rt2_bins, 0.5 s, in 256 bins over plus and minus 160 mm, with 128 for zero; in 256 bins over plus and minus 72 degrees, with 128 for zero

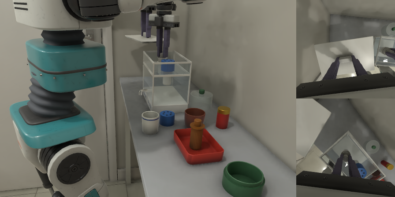R 482 42 213, 0 0 -100, 23 -97 0, 20. L 554 263 271, 0 0 -100, -23 -97 0, 49. Base. Camera -216 -767 420, 57 74 -37, 80 -60 2

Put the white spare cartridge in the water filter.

0 128 128 106 128 128 128 255 128 128 128 128 128 128 177 128 128 128
